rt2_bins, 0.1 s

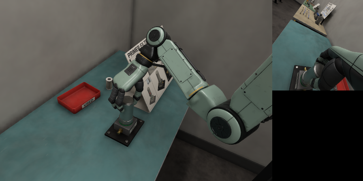R 448 -172 145, 0 0 -100, 65 76 0, 43, tips 20 25 149, 31 87 150, 8 87 150, -14 51 68. Camera 326 337 636, 14 -77 -63, -96 -25 9

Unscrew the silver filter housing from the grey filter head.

0 128 128 128 127 127 127 187 128 122 129 128 131 129 128 131 129 128 128 128
